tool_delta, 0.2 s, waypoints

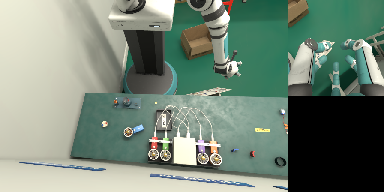R 471 933 550, 56 74 37, 17 33 -93, 48, tips 0 -32 147, 30 -10 146, 19 26 147, -18 26 147, -31 -10 147. Base. Camera 1681, -12 92 38, 99 13 0

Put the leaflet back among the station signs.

R495503506500500500501t500501500i500501500m500500500r500500500l500500500 B500500500
